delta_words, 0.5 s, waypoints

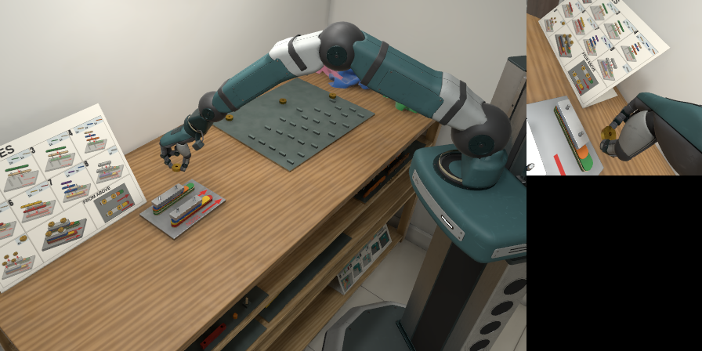R -217 821 1023, 0 100 0, -95 0 31, 12, tips 15 28 124, 16 64 125, 6 45 62. Base. Camera 924, 2 64 77, 100 -3 0

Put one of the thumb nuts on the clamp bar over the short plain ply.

R left 44 up 5 near 82 ccw 7 close 12t502513496i502487496m500500500 B500500500
